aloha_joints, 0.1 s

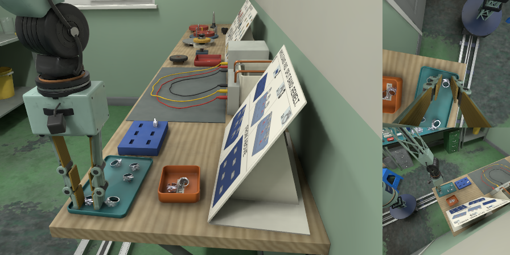R joints 26 43 111 0 26 -28, 678 -318 878, 0 0 -100, -4 100 0, 31. Torso joints 144. Base. Camera 172 -602 1295, 89 11 -44, 11 -99 -2
[0.455, 0.746, 1.937, -0.004, 0.461, -0.490, 0.17, 0.144, 0.000, 0.000, 0.000]

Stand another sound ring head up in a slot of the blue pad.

[0.455, 0.747, 1.938, -0.003, 0.457, -0.491, 0.12, 0.144, 0.000, 0.000, 0.000]
